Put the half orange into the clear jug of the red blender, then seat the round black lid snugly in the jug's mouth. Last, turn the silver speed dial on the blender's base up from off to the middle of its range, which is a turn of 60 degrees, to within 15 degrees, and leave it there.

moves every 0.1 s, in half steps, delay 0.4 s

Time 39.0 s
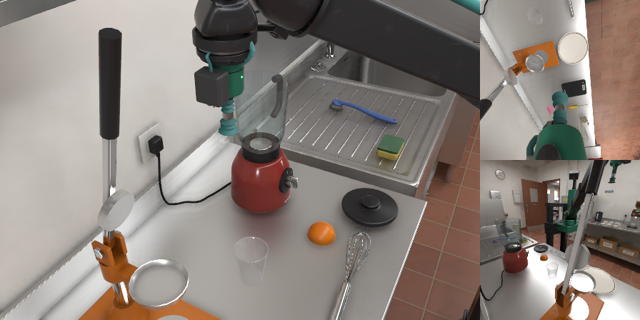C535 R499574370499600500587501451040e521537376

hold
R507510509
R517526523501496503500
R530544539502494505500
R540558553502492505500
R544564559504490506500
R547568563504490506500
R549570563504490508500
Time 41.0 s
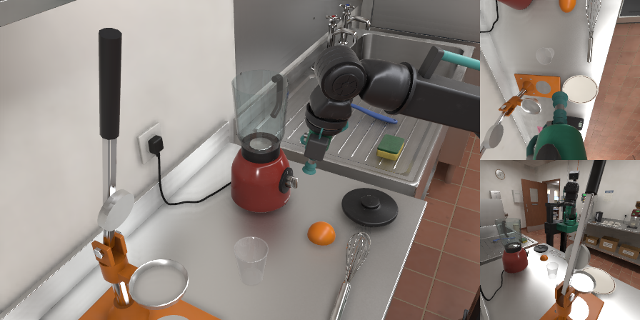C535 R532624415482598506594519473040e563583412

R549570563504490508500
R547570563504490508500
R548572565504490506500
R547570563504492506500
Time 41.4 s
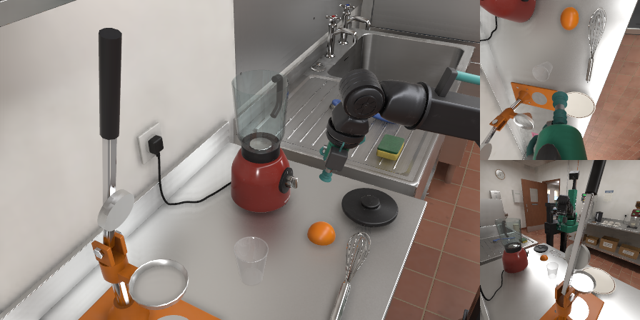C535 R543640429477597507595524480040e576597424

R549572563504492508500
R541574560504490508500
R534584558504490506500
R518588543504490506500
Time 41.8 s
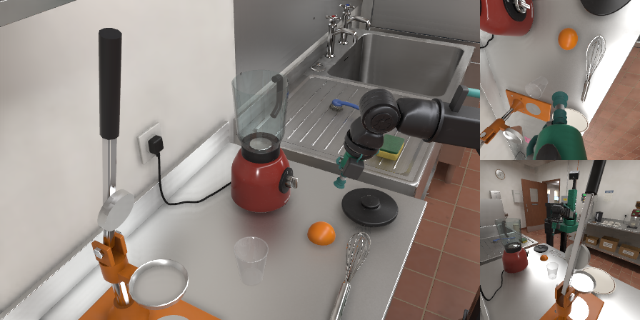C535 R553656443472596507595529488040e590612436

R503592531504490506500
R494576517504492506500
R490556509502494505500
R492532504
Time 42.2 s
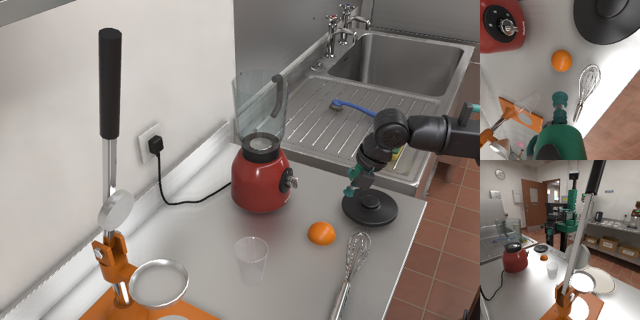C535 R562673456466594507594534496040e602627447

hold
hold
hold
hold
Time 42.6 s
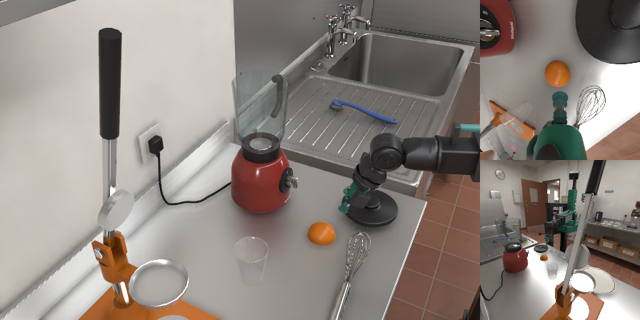C535 R560688459462592507593538502040e603641451

R489520500500500500460
R478542502
R471552502
R471552502
R478542502
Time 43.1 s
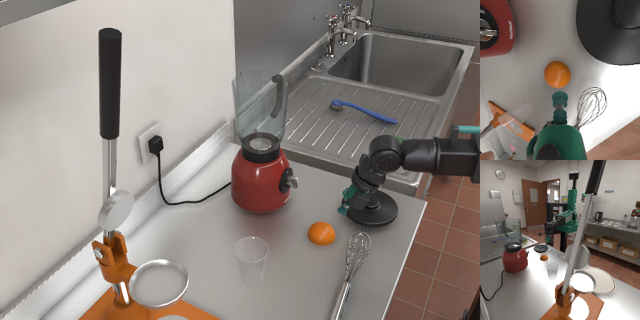C535 R560689459462592507593538502040e603642451

R487528501
R496512500
hold
R500502500
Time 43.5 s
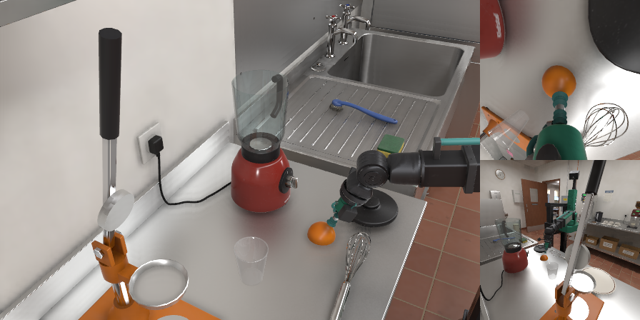C535 R554700460462592507593538502000e597651451

hold
R499498502
R499476502
R500448500
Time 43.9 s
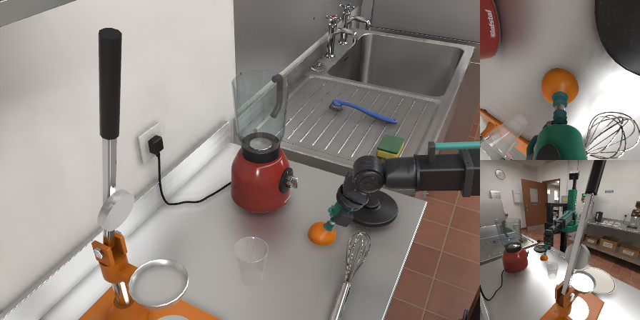C535 R553703460462592507592538502000e596654451

R500420500
R500400500
R497392503
R493390508501502498500
R487392512
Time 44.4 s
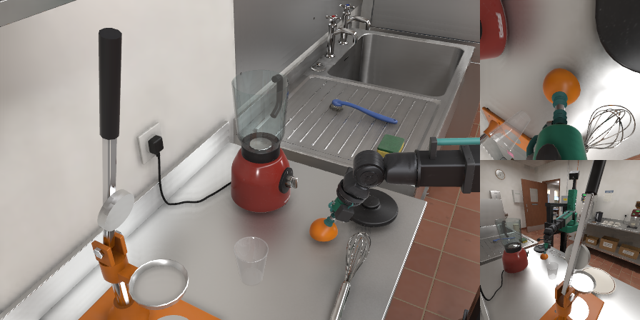C535 R553697460462592507593538502000e596650452

R481392516501502496500
R477396521501504496500
R474392524501504496500
R476396523500504496500
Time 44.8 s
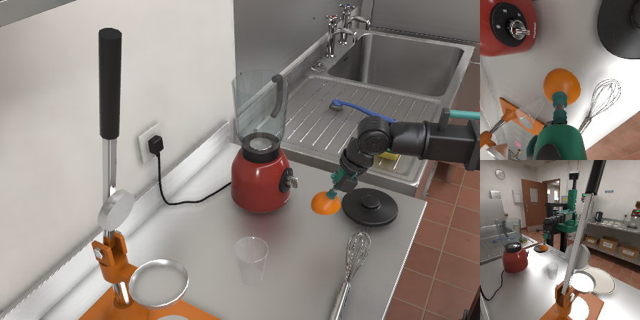C535 R552671461463593508593537501000e594625453

R476396523500504496500
R476396525501504496500
R476394525501504496500
R476394523501504496500
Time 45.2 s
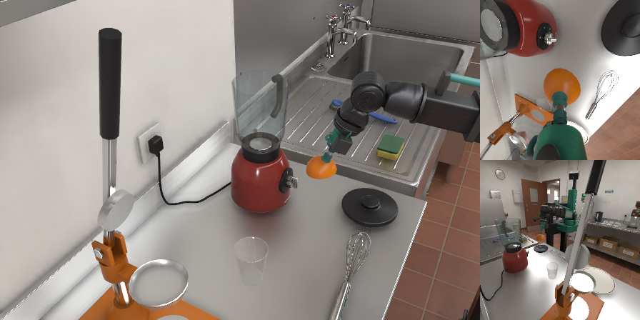C535 R548651465466593509594535499000e588610455

R474392524502504494500
R467398530501504492500
R460404538502504490500
R452420548501506485500
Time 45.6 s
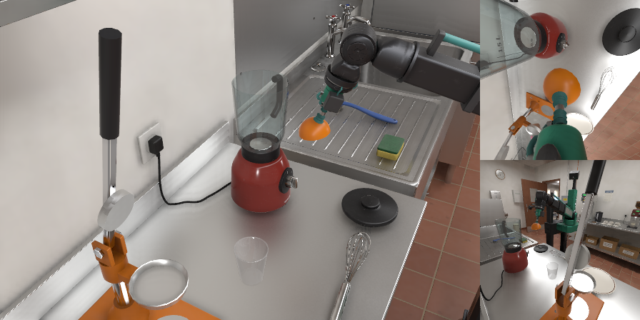C535 R543628470469594511595532497000e581590460

R443436560501508481500
R433464571503508475500
R426490577504506472500
R427510575504506472500
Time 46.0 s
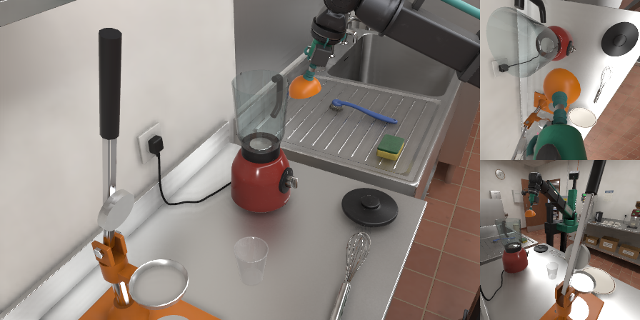C535 R536605477475596513596526494000e570569465

R434522567503506475500
R459532542501504485500
R483536517500502494500
R499522502
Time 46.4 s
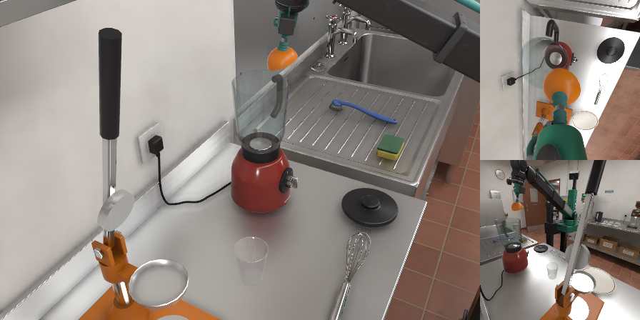C535 R520597494496599515599506488000e541559482

hold
hold
R500500500
R500504500
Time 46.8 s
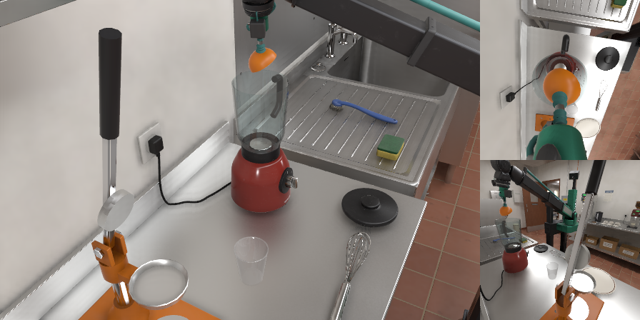C535 R512603502506599516599496486000e532564487

R500524500
R500550500
R500574500
R500590500
R500596500
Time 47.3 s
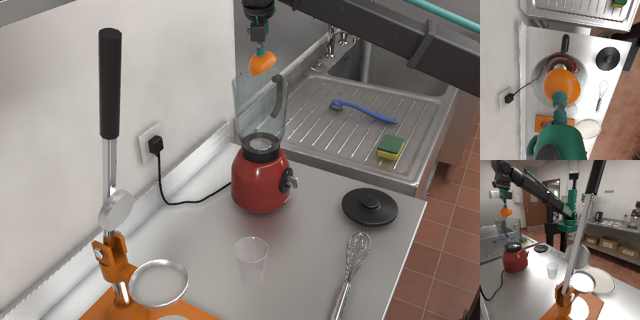C535 R512605502506599516599496486000e532567487

R500598500
R500588500
R500582500
R500562500
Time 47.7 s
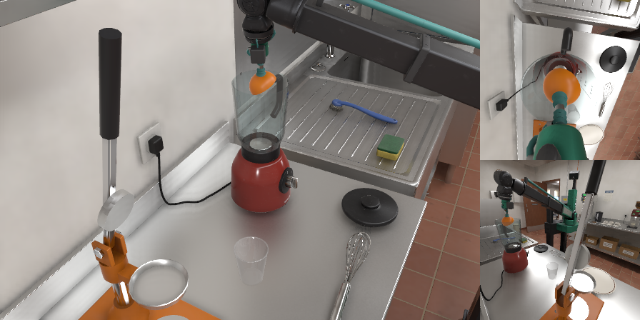C535 R512622502506599516599496486000e532584487

R502542501
R500520500
hold
R500498500
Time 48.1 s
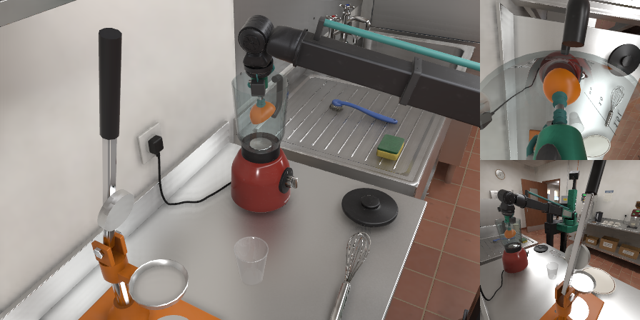C535 R512640502506599516599496486000e533597487

hold
hold
hold
R500498500500500500530
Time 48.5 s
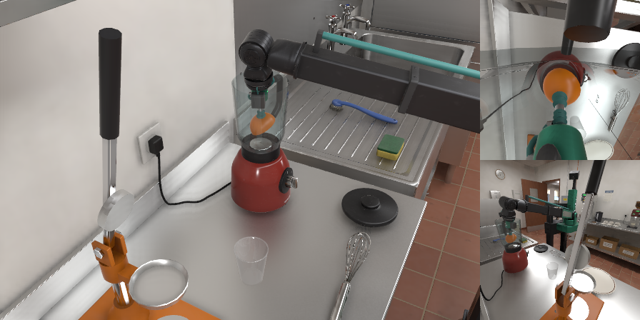C535 R512645502506599516599496486000e533602487

R500496500
R500484500
R500468500
R500446500
R500428500
R500410500
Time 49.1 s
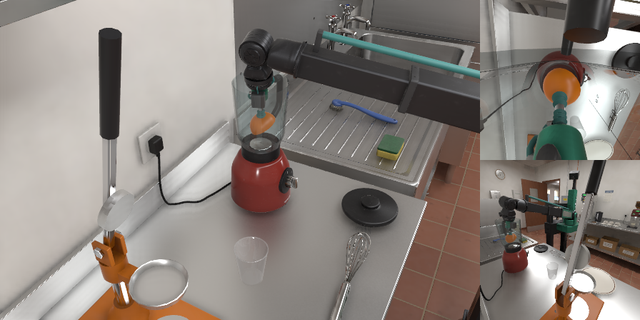C535 R512645502506599516599496486000e533601487

R503400499
R515400495500500504500
R531412490500500513500
R557442485498500523500
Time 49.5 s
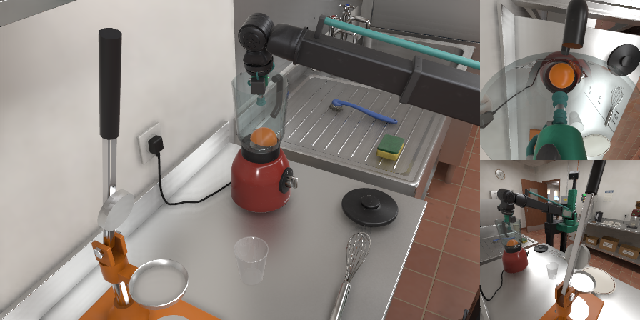C535 R512634502506599516599496486040e533592487

R579476478499498532500
R591500474498498533500
R596512472498498533500
R593528473496500526500
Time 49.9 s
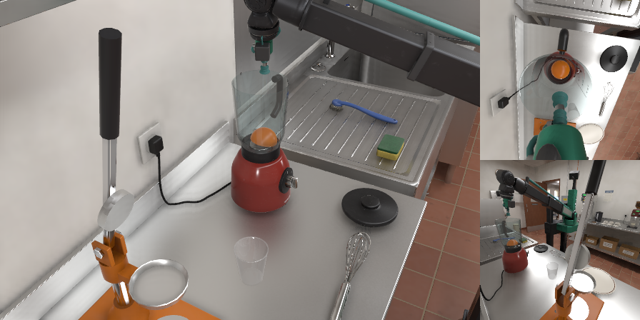C535 R517611501499599516599503486040e543571485

R590544476496500518500
R581558479495500507500
R574568481496500499500
R569576481495502492500
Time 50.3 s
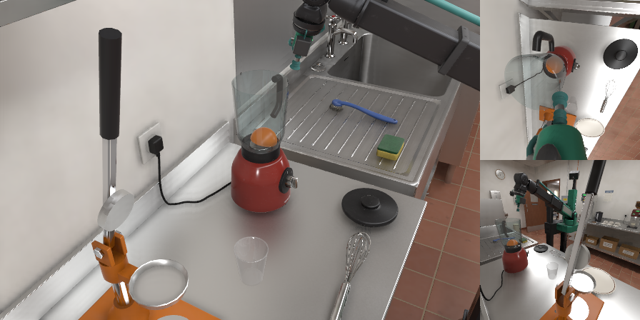C535 R534611496478596515596524487040e567573481

R564580483493502489500
R561582485494500487500
R561584485495500485500
R561580485495502485500
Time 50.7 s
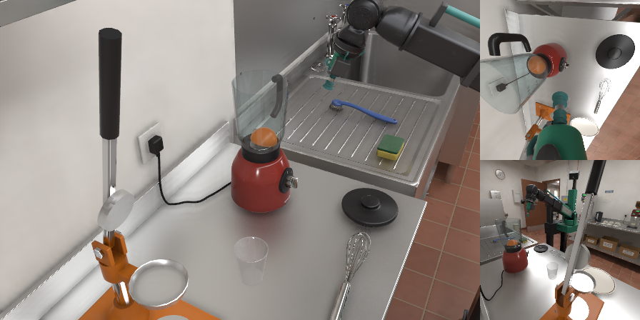C535 R555625491472595511594530485040e592589476

R561582486495502485500
R559584486495502485500
R556586487494502487500
R547592488494502487500
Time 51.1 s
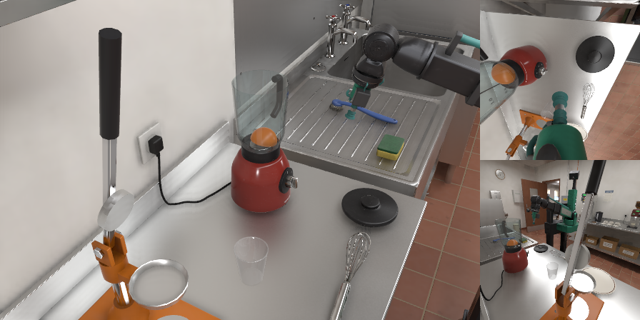C535 R566641487480598508596521484040e599601475

R536596490496500488500
R519594494497500490500
R510584497496500492500
R504564500496500492500
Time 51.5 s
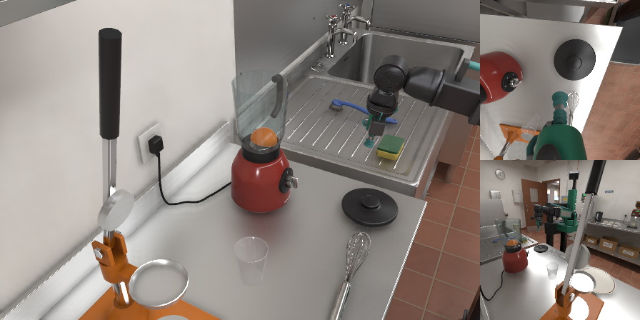C535 R579660484490599504598510481040e607616473

R500542500
R500520500
hold
hold
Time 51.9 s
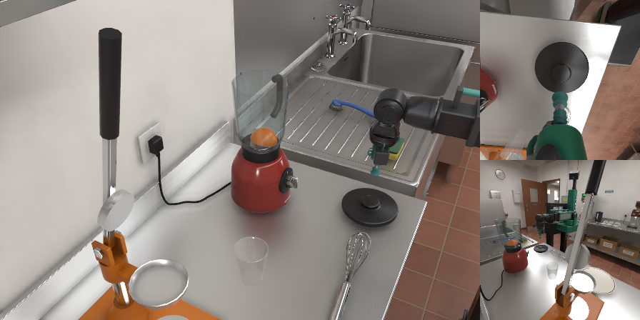C535 R585680483498600501598502481040e609632473

hold
R498522499500500500460
R498546499
R500558500
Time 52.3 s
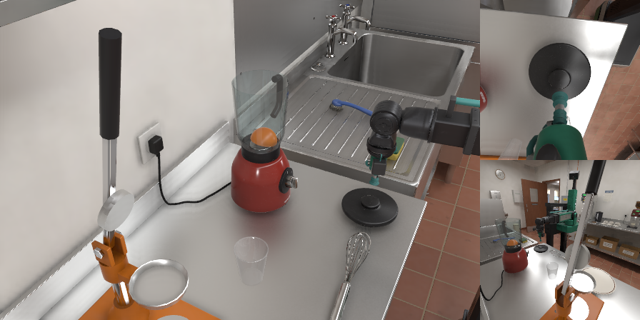C535 R585686483500600500598500481040e608637473

R500558500
R501548498
R501530498
R500514500
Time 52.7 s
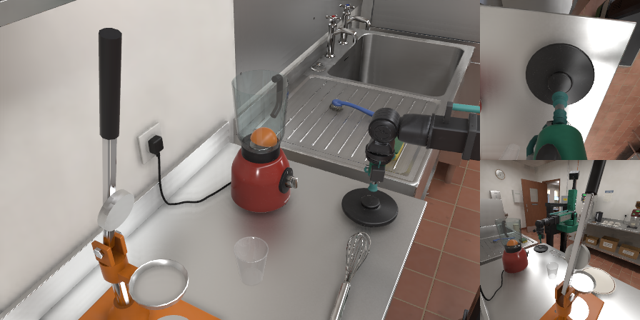C535 R585692483500600500598500481040e608641473

hold
hold
R500482500
R499456502
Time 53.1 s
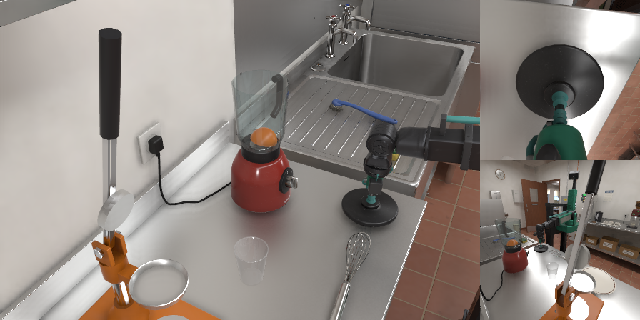C535 R585701483499600500598501481000e608649473

R495428502
R490410503501500503500
R482402504502500505500
R474400505504500508500
R467404507505500510500
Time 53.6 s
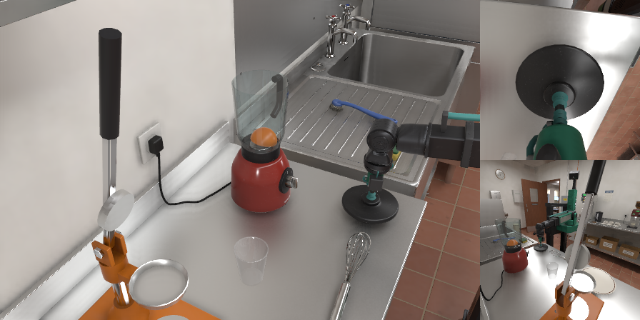C535 R585696483499600500598501481000e608646473

R460404509504500512500
R458404510504498512500
R457406512504498512500
R457404512506500513500
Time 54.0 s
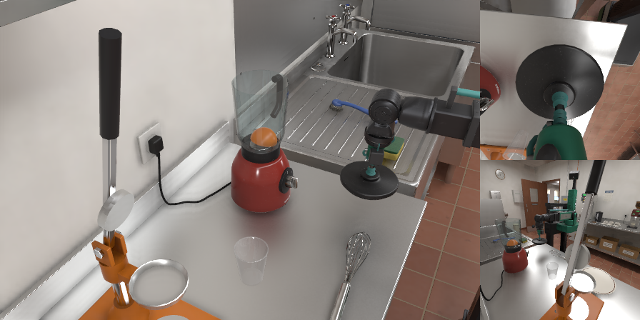C535 R581676484496600502598504481000e606629474

R460406510506500513500
R460406510504498512500
R458406510504498512500
R458406510504500512500
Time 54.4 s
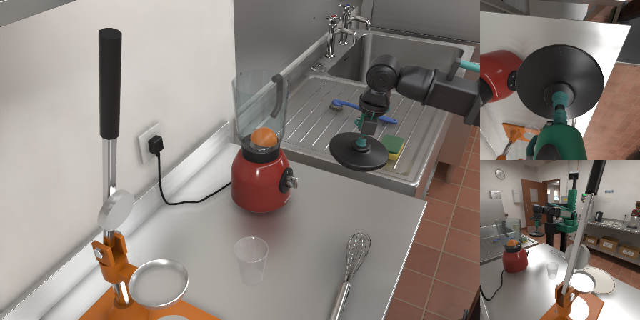C535 R572655486487599505597514482000e601611474

R458406510506500513500
R455408511505498510500
R448412513504498508500
R437420515
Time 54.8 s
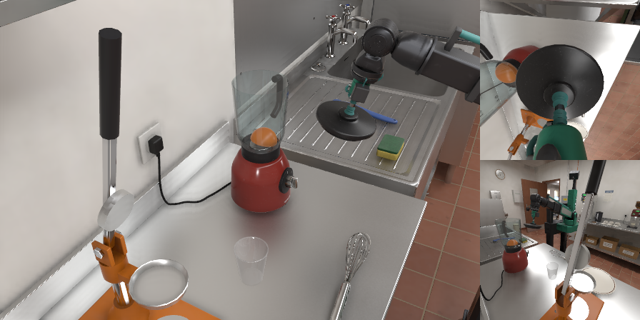C535 R563634488478597508596523484000e596594476

R427432517500498500500
R416446520496498492500
R409464521495498485500
R399480524493498480500
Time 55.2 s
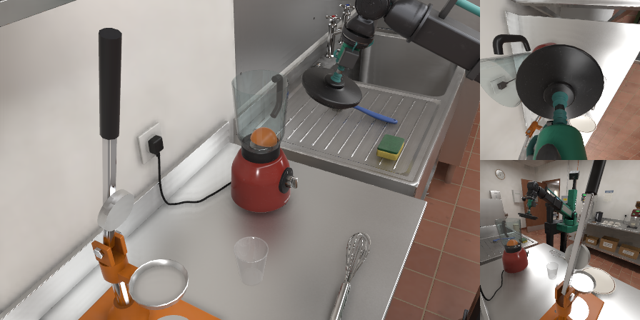C535 R553613491470595511594531485000e589577477

R399496524491500478500
R408508523492500476500
R420516519492498476500
R448526513493498480500
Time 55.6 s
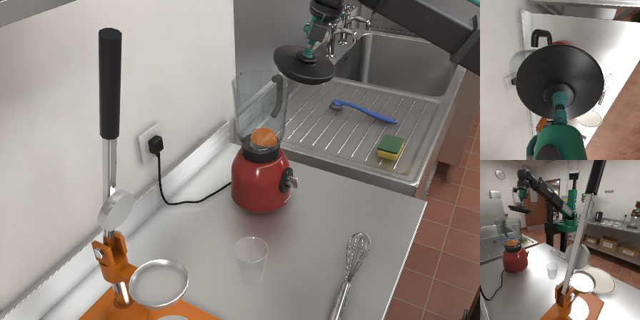C535 R535602495475596509596526486000e569565483

R476530506495500485500
R496518500
hold
hold
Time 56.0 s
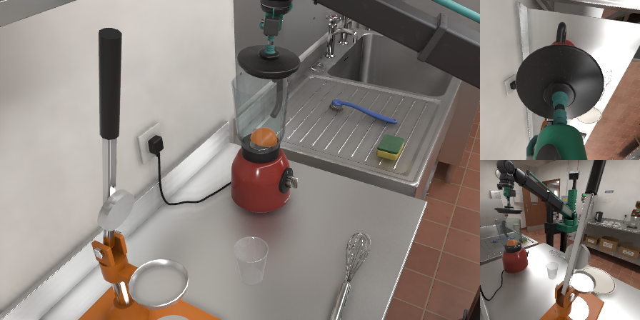C535 R515603500493600503599507486000e541563491

R500500500498500499500
hold
hold
R500512500
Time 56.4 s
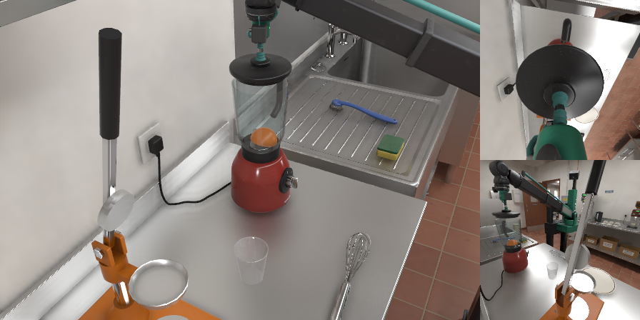C535 R512607501500600500599501486000e534567493

R500524500
R499526502
R499520502
R500518500
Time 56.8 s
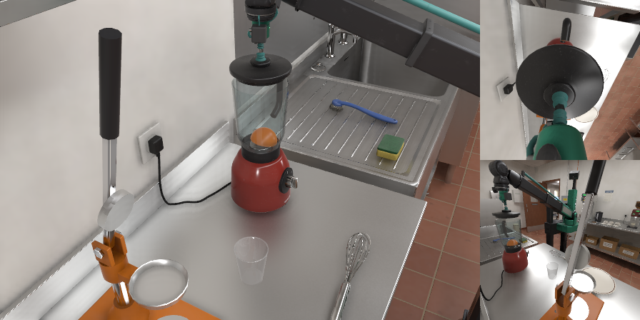C535 R512607501500600500599500486000e534567493

R500518500
R500518500
R500516500
hold
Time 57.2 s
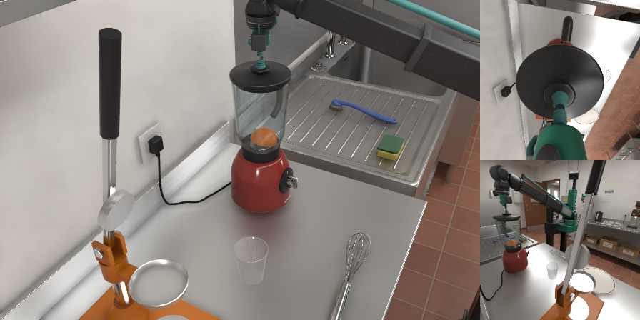C535 R512612501500600500599500486000e534571493

R500510500
hold
hold
R500508500500500500530
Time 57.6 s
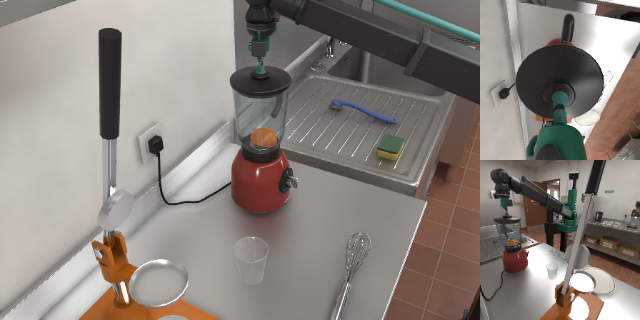C535 R512615501500600500599500486000e534574493

R500504500
R500500500
R503494499
R506472496502500505500
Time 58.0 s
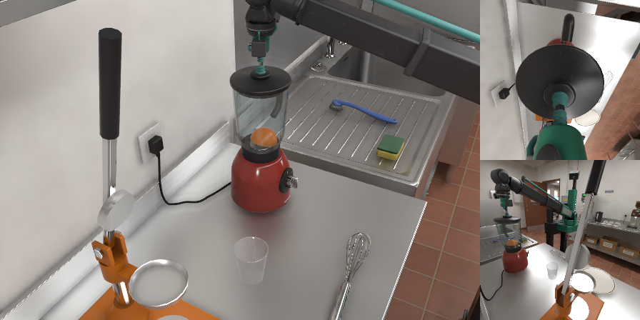C535 R512615501500600500599500486000e534574493

R516456491505500510500
R546464475509500521500
R573482459515500529500
R586498453518504532500
